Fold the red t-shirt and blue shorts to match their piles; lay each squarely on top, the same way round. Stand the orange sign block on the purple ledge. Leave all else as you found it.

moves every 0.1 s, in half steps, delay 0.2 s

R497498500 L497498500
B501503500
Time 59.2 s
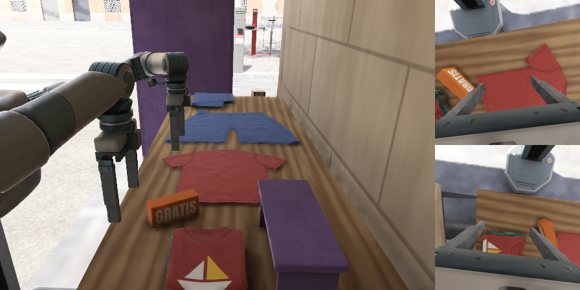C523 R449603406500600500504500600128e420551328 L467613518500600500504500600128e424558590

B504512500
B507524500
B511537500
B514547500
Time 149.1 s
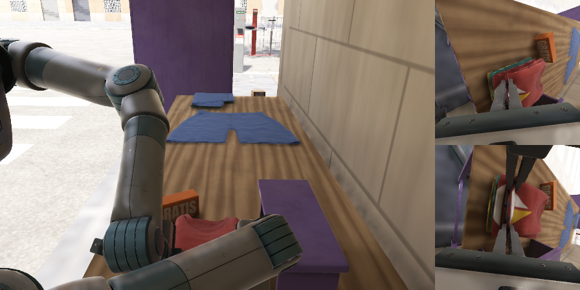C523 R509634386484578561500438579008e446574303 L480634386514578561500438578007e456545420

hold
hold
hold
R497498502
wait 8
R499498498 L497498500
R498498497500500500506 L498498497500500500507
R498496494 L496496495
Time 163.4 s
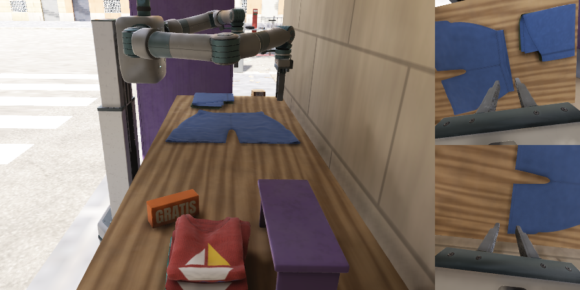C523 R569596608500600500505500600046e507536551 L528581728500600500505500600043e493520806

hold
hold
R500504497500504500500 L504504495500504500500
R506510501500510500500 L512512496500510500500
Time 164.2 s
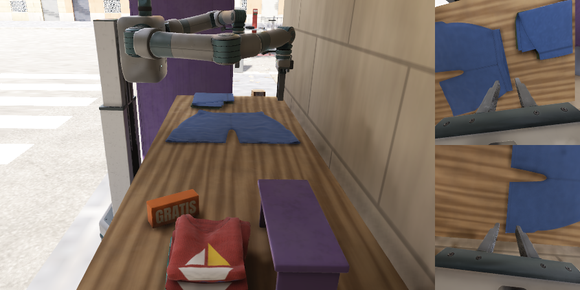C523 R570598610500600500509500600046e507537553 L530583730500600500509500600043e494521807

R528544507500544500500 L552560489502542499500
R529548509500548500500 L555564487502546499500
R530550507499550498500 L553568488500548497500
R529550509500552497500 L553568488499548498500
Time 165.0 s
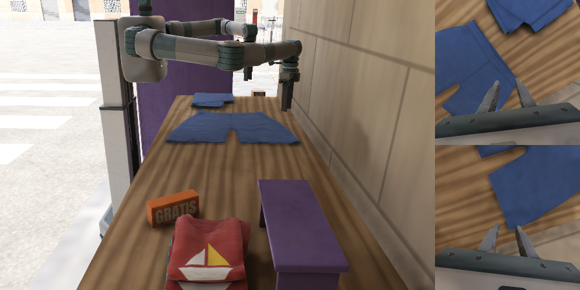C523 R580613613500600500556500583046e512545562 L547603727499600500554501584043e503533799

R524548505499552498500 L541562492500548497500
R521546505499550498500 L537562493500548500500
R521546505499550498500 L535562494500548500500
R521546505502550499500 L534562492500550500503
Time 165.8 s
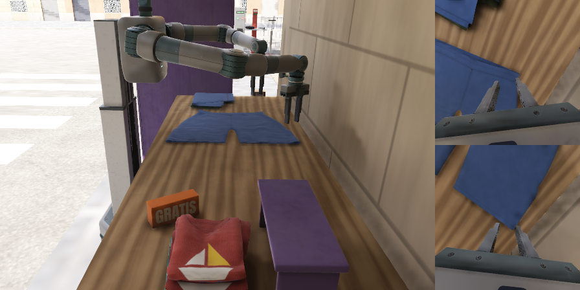C523 R587627615500600500590500543046e515553570 L559622725499600500588501548046e508542792

R513542501499550498500 L519554496500546500500
R511540502500546500500 L518550497500544500500
R509534498500536500500 L513544498500538497500
R507528500500526500500 L509536498500534497500e508514484
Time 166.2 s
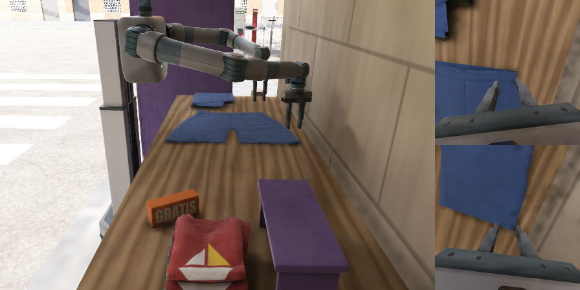C523 R590635615500600500599500513046e516558575 L563632724499600500598501520046e511548788

R504520499 L504528499500526497500
R503516500 L502520499500520500500
L500512500500512500500
hold
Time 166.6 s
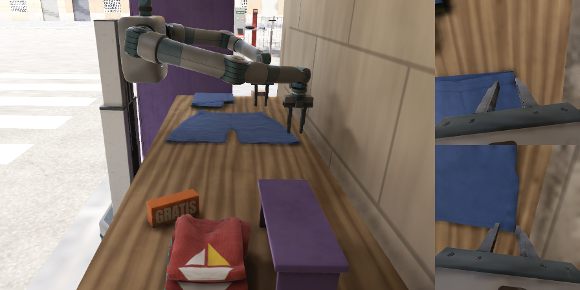C523 R592640615500600500600500499046e516559577 L565638724500600500600500503046e511549787

hold
hold
hold
hold
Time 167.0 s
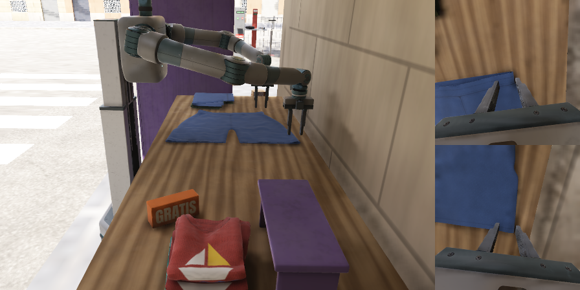C523 R592641615500600500600500498046e516560578 L565640724500600500600500498046e511550787

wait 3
R497502500 L498502501
R494508499 L497508500
R494518499 L497518500
R496524501 L497526500
R496526501 L497530500
R496528501 L497532500
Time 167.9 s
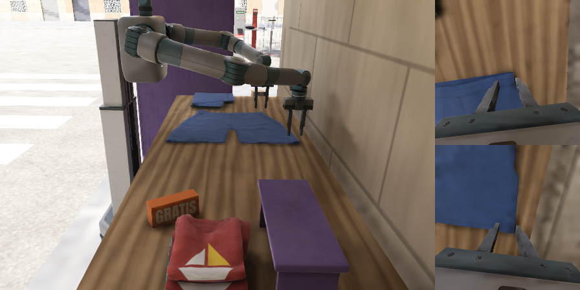C523 R592643615500600500600500498046e516561579 L565642724500600500600500498046e511551786

R494528502 L497532500
R493528500 L497530500
R496524501 L497526500
R497518500 L497522500
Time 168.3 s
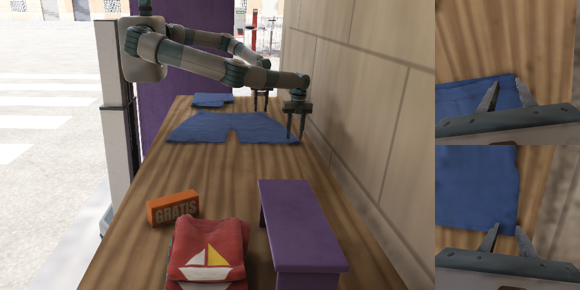C523 R592648616500600500600500499046e516564580 L565647724500600500600500498046e511554785

R497510500
L497506500500500500497
hold
hold
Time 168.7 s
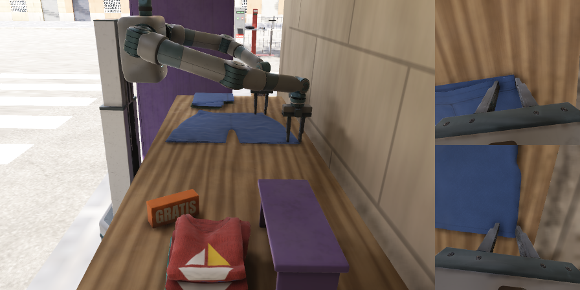C523 R592650616500600500600500499046e516565580 L565650724500600500600500498046e511556785

hold
hold
R494502499502500499493 L496502498500500500496
R493502500502500499490 L494500499500500500490
R490502500500500500494 L492500499
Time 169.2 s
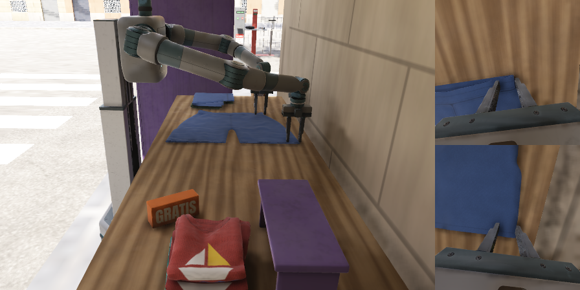C523 R592650616500600500600500499046e516565581 L565650724499600500600501498040e511556785

R490502500500500500490 L492502499500500497494
R489502498500500500494 L490502500
R489502498500500500497 L490502500502500499494
R487502499 L488502501500500500500
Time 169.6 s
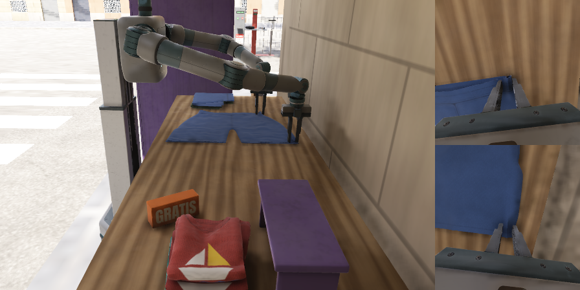C523 R591650616500600500600500499026e515565579 L564650724500600500600500498027e511556785

R487502499500500500492 L490502503500500500494
R487502499 L490502503
R489502498500502500495 L490502503500500500494
R487504499 L488502501
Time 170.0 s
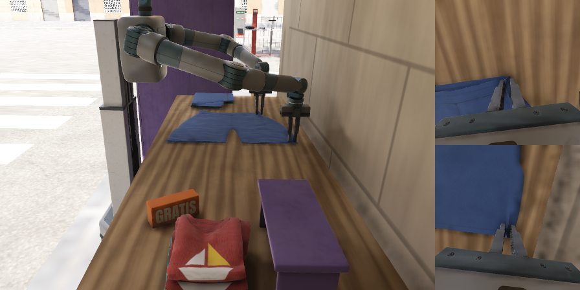C523 R590650616500600500600500499015e515565577 L563650724500600500600500498016e511556786

R489504498500500500496 L488502501500500500497
R487504499 L488502501
R487504499500500500495 L488502501
R486504498 L488502501
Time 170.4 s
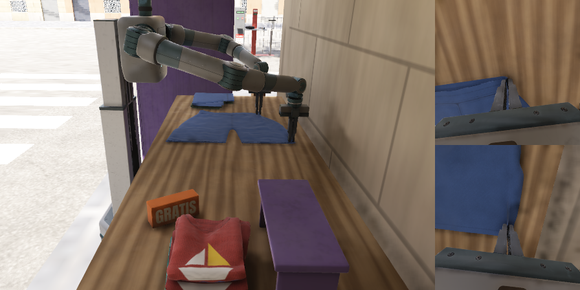C523 R588650616500600501600500498004e514565576 L562650724500600499600500498006e510556787

L488502501
R490504497
hold
hold
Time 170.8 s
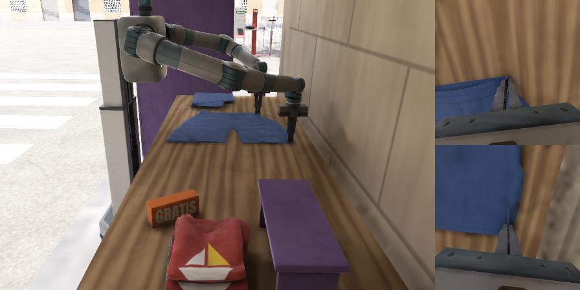C523 R587650616501600501600499498002e514565575 L561650724500600499600500498006e510556788

hold
R493492498 L496496501
R493478498 L496492501502500499500
R492460496499500498500 L496484501
R492444496 L496476501500500497500
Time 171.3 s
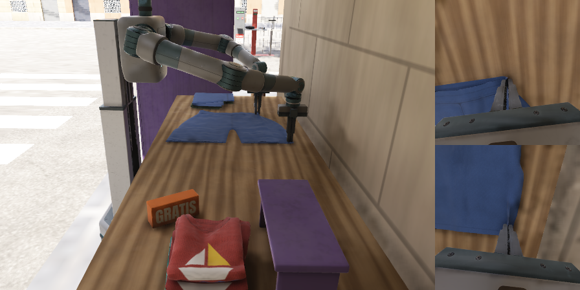C523 R587650616500600501600500498002e514565574 L560650724500600499600500498006e509556788

R486430498499500496500 L493468500500500497500
R482420499499500496500 L493464500501500494500e499476508
R474414499501500494500 L490464500501500494500
R469412498501500494500 L489462498501500494500
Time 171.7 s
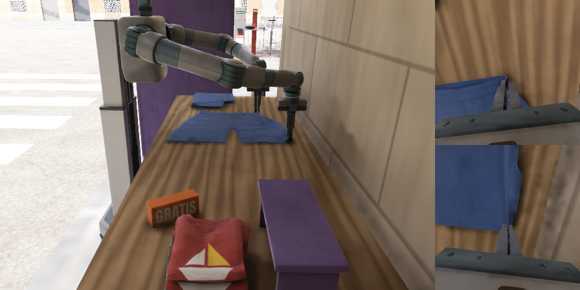C523 R585640616502600500600498498002e513560569 L560646724502600500600498498006e509554789

R462412498501500494500 L487462499501500494500
R454414499499500496500 L484462499501500494500
R448416501499500496500 L483464500501500494500
R443420500499500496500 L481464501498500494500
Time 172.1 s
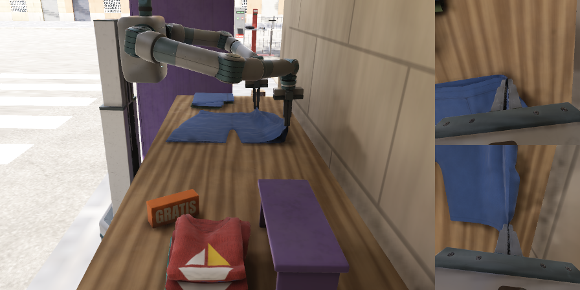C523 R580627616506600500600494498002e510554561 L558640724505600500600495498006e508550792

R436424500501500494500 L478464501499500496500
R430428499 L476464501499500496500
R426430500499500496500 L476466501501500494500
R421434501499500496500 L474466499501500494500
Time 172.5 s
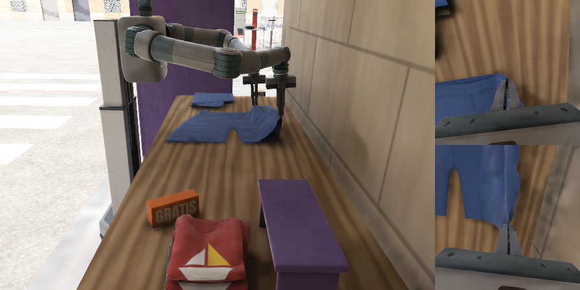C523 R572616616509600500600491498002e508550555 L556636724508600500600492498006e506548794

R415438503499500496500 L473468500500500493500
R414444501499500496500 L471470501
R417452502500500497500 L471474501499500496500
R424462501500500497500 L474476502499500496500
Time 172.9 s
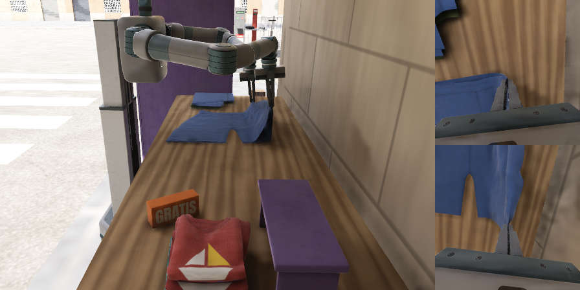C523 R560606616512599500599488498002e504545548 L552631724511599500599489498006e505546797

R438470501 L478482501
R454478502500500497500 L484486502
R470486500 L488490501
hold
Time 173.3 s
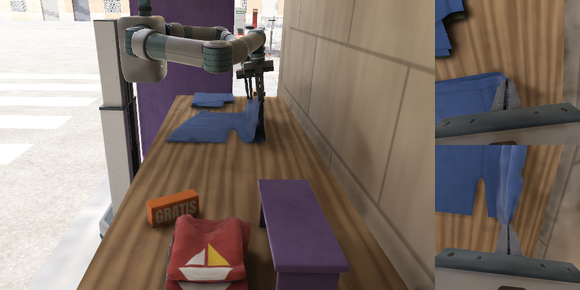C523 R548600616514599500599486498002e499542542 L548627724514599499599486498006e502544800

hold
hold
hold
hold
hold
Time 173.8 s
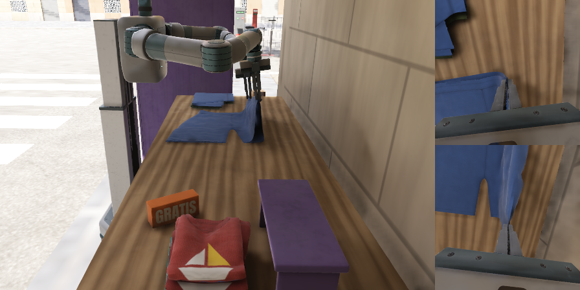C523 R547599616514599500599486498002e498542541 L547627724514599499599486498006e502544800

R498498501
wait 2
R498498501 B497500500
B487500500
B472500500
B458500500
B447500500
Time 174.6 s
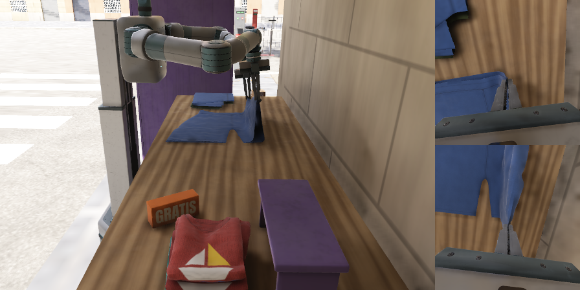C523 R545600617514599500599486498002e497542541 L545627724513599499599487498006e500544800

B440500499
B437501499
B438501499
B443500500
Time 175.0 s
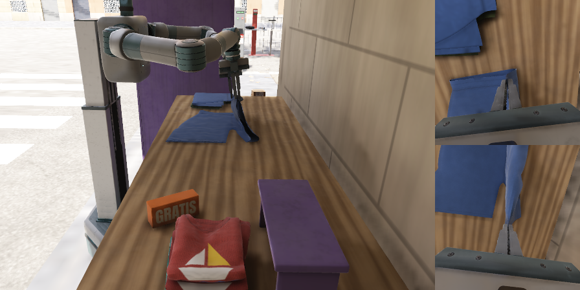C523 R520599617515599500599485498002e476541542 L521626725514599499599486498006e479544801

B452500500
B464500500
B478500500
L504502499
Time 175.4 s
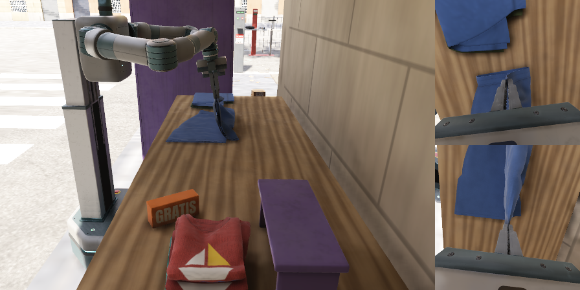C523 R496599619515599500599485498002e449542544 L497626727514599499599486498006e452544802

hold
hold
hold
hold
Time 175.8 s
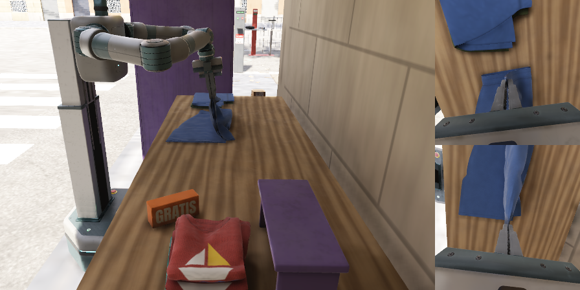C523 R496600619514599500599486498002e447542544 L497627726513599499599487498006e451544802

hold
hold
hold
hold
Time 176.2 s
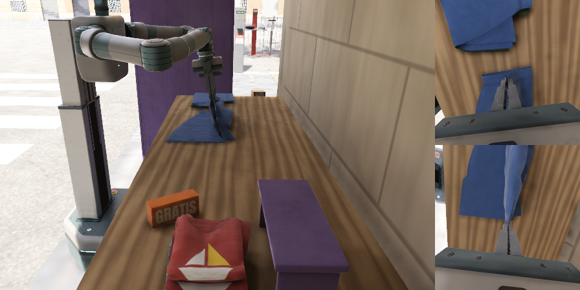C523 R495599619515599500599485498002e447542544 L496626727514599499599486498006e450544803

hold
hold
hold
hold
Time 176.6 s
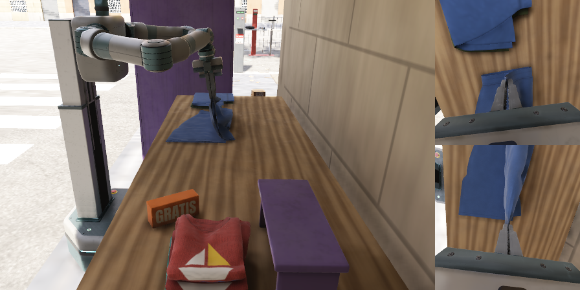C523 R495599619514599500599486498002e447542544 L496627727514599499599486498006e450544802

hold
R490502500 L497500500
R478506501 L492504499500500497500
R463512500499500498500 L487506499501498494500
R448518501 L483510500500498493500
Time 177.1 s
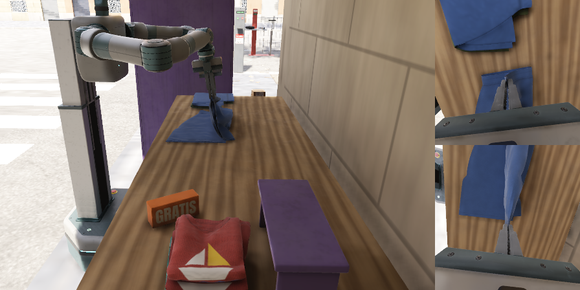C523 R494600619514599500599486498002e446542543 L496627727514599499599486498006e450544803

R436528500499500496500 L480514500501500492500
R426536500 L477518499500500490500
R420544499499500496500 L477522499500500490500
R418548500499500496500 L476524501500500490500
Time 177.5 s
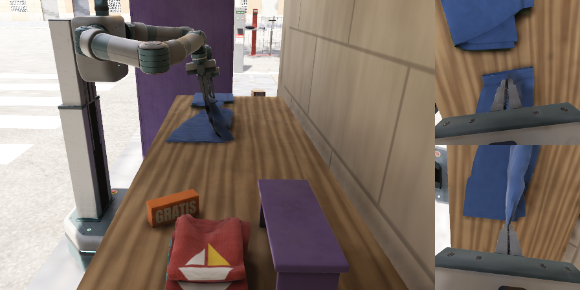C523 R485604619516599499599484498002e444544540 L493629726518598500598482498006e449546804

R421554501501500494500 L477524499499500488500
R422558503 L477524499499500488500
R427562502501500494500 L479524498499500488500
R431562501 L480524500500500490500
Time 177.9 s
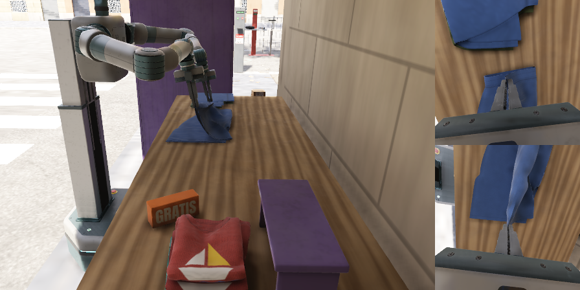C523 R473612619519598499598481498002e440550537 L490633726524597500597476498006e447549805

R437566499499500496500 L482526499500500490500
R443568500499500496500e482544493 L484526499499500488500
R448570501499500496500 L486526498499500488500
R453570500501500494500 L486526498499500488500
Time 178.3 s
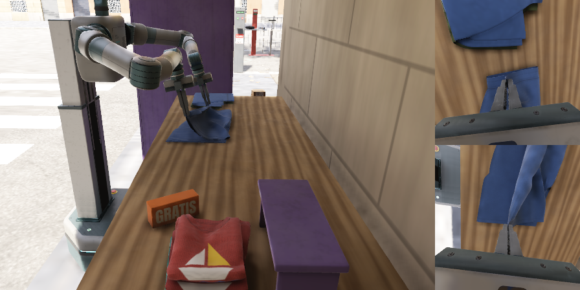C523 R463623619521598499598479498002e437557536 L487638726529596499596471498006e446553806

R457572499501500494500 L487524499499500488500
R463570497501500494500 L490524500499500488500
R469570498499500496500 L490522500500500490500
R476566498499500496500 L492522499500500490500
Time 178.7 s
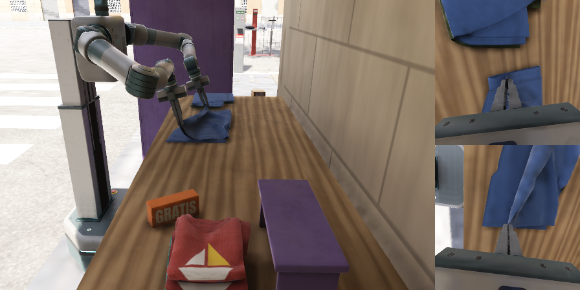C523 R457634619524597500597476498002e433565535 L485642726535594499594465498006e444557807

R483558497499500496500 L494520499500500490500
R489548498499500496500 L496516498500500490500
R492534499499500496500 L497512500
R494524499 L497506500501500494500
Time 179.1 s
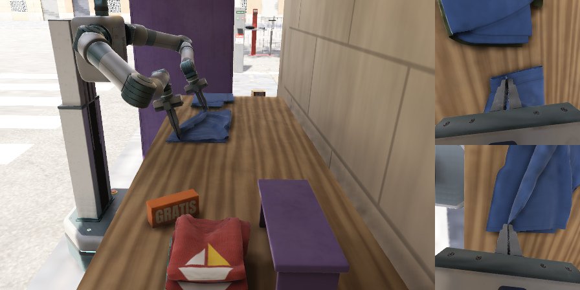C523 R454643619526597499597474498002e431571535 L485645726540592499592460498006e443559807

hold
hold
hold
hold
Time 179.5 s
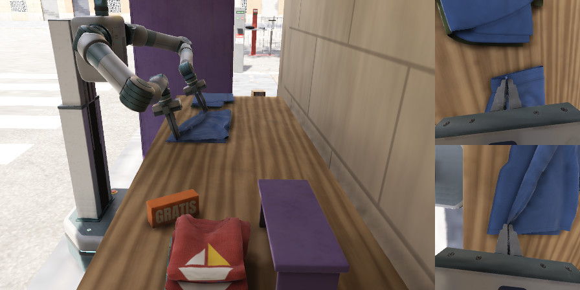C523 R453647618527596499596473498002e429575535 L485646726542591499591458498006e443562807

hold
hold
R499500498
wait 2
R496500498 L497500500
R493500500 L496500501e503496498
R490500500 L493500500e503496498
R490498500500500500510 L493498500500500500505
R492496499500500500509 L493496500
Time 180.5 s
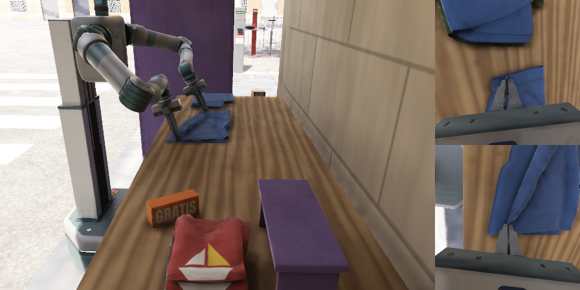C523 R453647618527596499596473498002e429575535 L484646726542591499591458498006e443561807

R494494499500500500521 L496494501500500500512
L497492500
R498492501500500500532 L497492500500500500511
R498492501 L499492498
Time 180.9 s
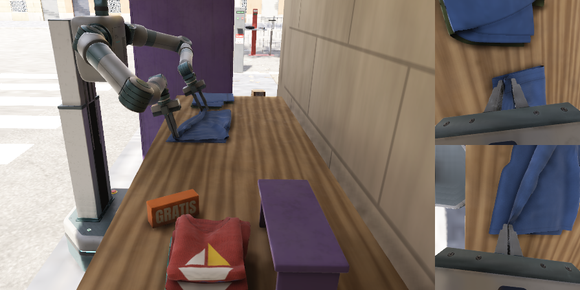C523 R452647618527596499596473498002e428575535 L484646726542591499591458498023e443561807

R498492501502500499535 L498492501500500500512
R497492500 L500492500
R499492498 L498490501
R497490500498500501500 L494488499500500503500
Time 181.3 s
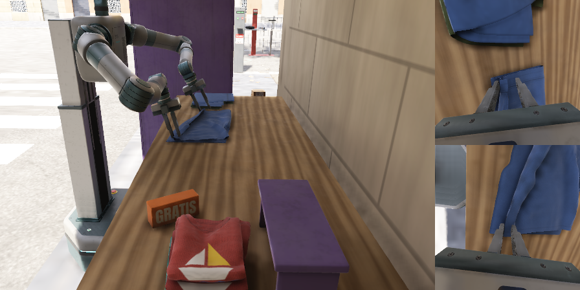C523 R452646618527596500596473498035e429574535 L484645726542591499591458498046e443560807

R497488500499500506500e512484503 L490484500500500507500
R496482501499500508500 L486476501501500514500
R493476500499500513500 L483468500501500519500
R494468502501500514500 L483458500501500524500
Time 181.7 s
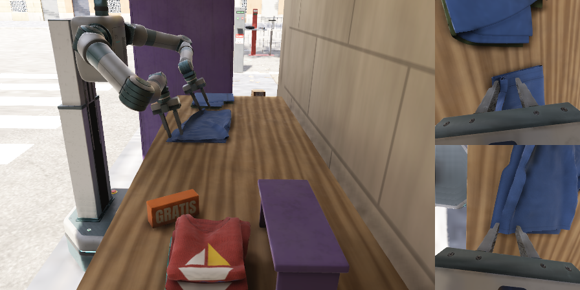C523 R452644618526597499597474498046e430573534 L483643726539592499592461498046e443559807

R494460502500500517500 L483452500502500526500
R497452502501500519500 L487446499500500527500
R500444503501500519500 L489444498501500529500
R502436503500500517500 L492440499501500529500
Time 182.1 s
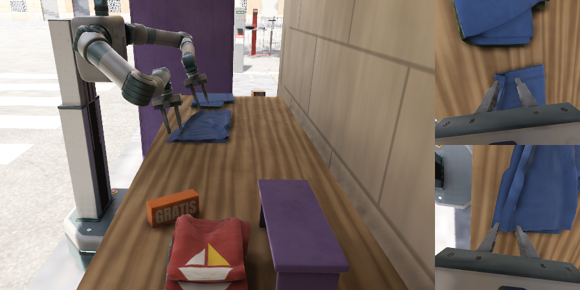C523 R451639618517599499599483498046e432568535 L480636726527596500596473498046e445552807

R504430505500500517500 L495436496501500529500
R508424504500500517500 L498434497500500527500
R509424506500500517500e526444508 L499434496501500524500e518454484
R508432504501500514500 L500442497501500522500
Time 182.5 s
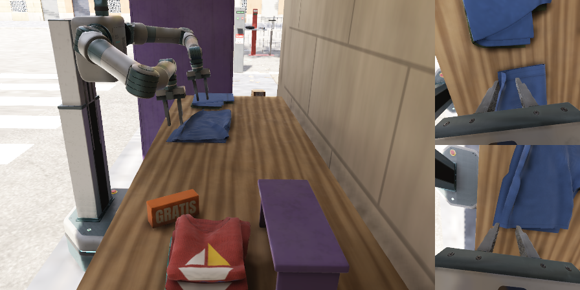C523 R452630619509600500600491498046e435563535 L480628726513599500599487498046e447547806

R506444505501500512500 L500452497500500517500
R502464503 L502470499
L500482500
hold
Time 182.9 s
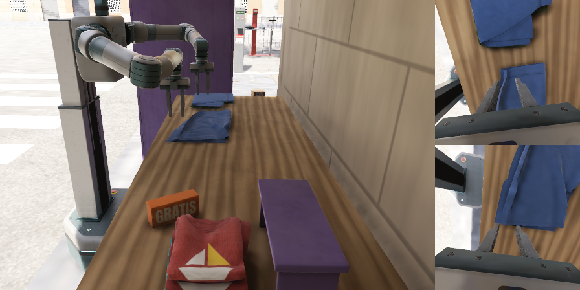C523 R453620620501600500600499498046e438554536 L480619725501600500600499498046e449540804

hold
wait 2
R498508504
R499520508
R499538516
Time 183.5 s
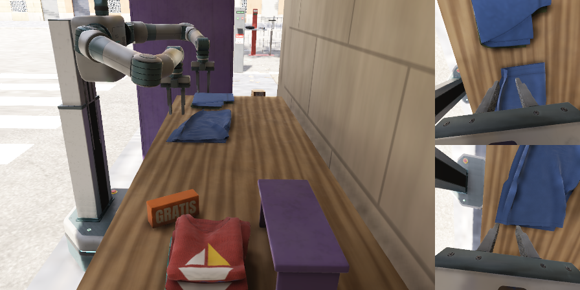C523 R454619620500600500600500498046e439554536 L480618725500600500600500498046e449539804

R500552520
R499562523
R499568523500500500503
R500568520
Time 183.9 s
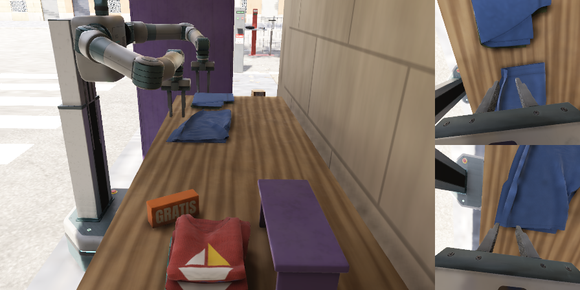C523 R454623622500600500600500498046e439557538 L480618725501600500600499498046e449540804

R497566517
R498564514
R498562514
R497558510e499530513
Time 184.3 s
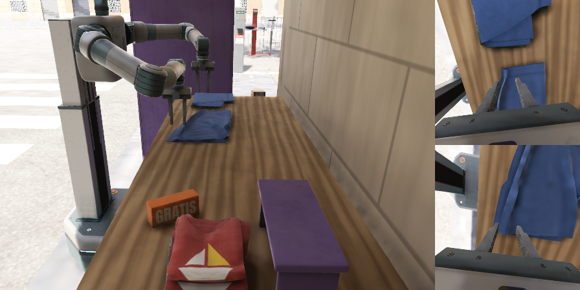C523 R454636625499600500600501498049e440566542 L480618725501600500600499498046e449540804

R499554508
R498544504
R497534502499500498491
R496520501
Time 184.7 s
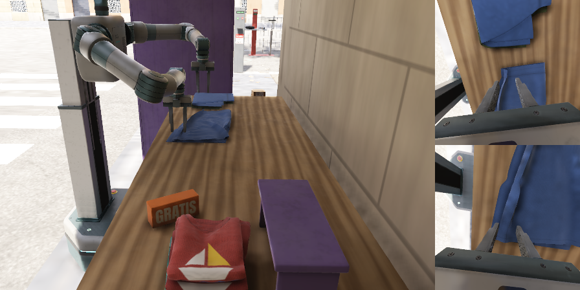C523 R454645627500600500600500498049e440570544 L480618725501600500600499498046e449540804

R491510502500500500490
R487502499
R484500499500500500490
R484498499
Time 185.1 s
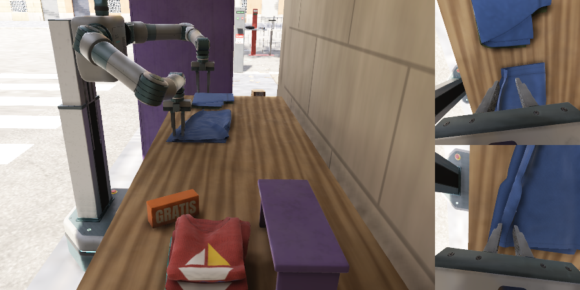C523 R453649627500600500600500498030e440572544 L480618725501600500600499498046e449540804

R483498500500500500490
R484498502
R484498502500500500495
R484498502500500500490
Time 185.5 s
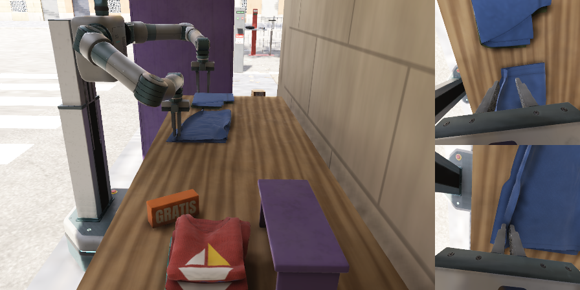C523 R451649627500600500600500498010e439573544 L480618725501600500600499498046e449540804

R486498501
R487500499
hold
hold
